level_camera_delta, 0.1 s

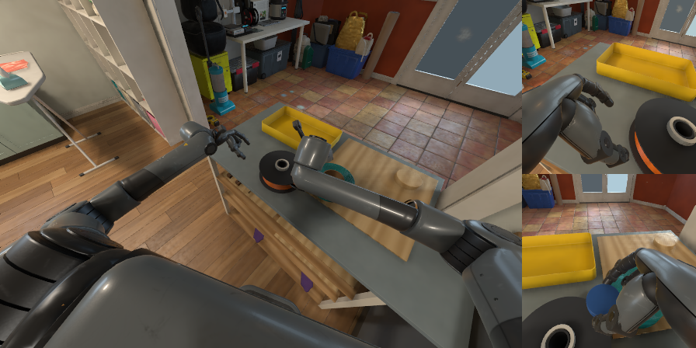R 175 458 452, -23 84 49, 94 6 34, 29, tips 16 14 123, 26 74 125, 6 45 63, -14 43 56. L -71 504 535, 64 76 -10, -8 -7 -99, 44, tips 17 -5 124, 27 -87 125, 6 -44 75, -13 -40 67. Base. Camera 1438, 0 78 62, 100 0 0

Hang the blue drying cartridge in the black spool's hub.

R456497523500490500485t503513499i499487497m500500500r500500500 L500500500t500500500i500499500m500500500r500500500 B500500500
